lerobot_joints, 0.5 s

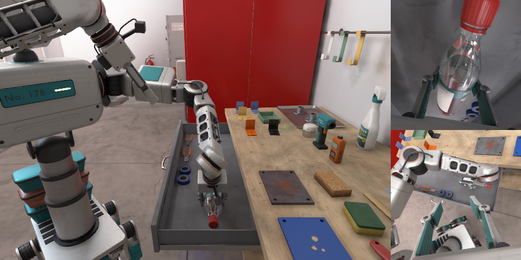R joints 111 -4 -74 78 -98 90 -8, 434 223 492, 0 54 -84, 93 -30 -20, 68. L joints 83 40 -108 79 -129 107 -38, 535 396 39, -25 29 -93, -71 -70 -2, 66. Torso joints 300. Camera 1025 -132 650, -68 62 -39, 68 73 -3
{"right_j1.pos": 110.7, "right_j2.pos": -3.7, "right_j3.pos": -73.6, "right_j4.pos": 78.0, "right_j5.pos": -97.5, "right_j6.pos": 89.6, "right_j7.pos": -7.7, "right_grip.pos": 47, "left_j1.pos": 83.2, "left_j2.pos": 39.7, "left_j3.pos": -108.4, "left_j4.pos": 79.3, "left_j5.pos": -128.7, "left_j6.pos": 106.9, "left_j7.pos": -37.7, "left_grip.pos": 46, "t1.pos": 300.0}

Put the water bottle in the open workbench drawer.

{"right_j1.pos": 110.7, "right_j2.pos": -3.6, "right_j3.pos": -73.5, "right_j4.pos": 78.1, "right_j5.pos": -97.5, "right_j6.pos": 89.6, "right_j7.pos": -7.6, "right_grip.pos": 47, "left_j1.pos": 82.5, "left_j2.pos": 39.2, "left_j3.pos": -108.5, "left_j4.pos": 78.6, "left_j5.pos": -128.8, "left_j6.pos": 106.4, "left_j7.pos": -37.5, "left_grip.pos": 40, "t1.pos": 300.2}
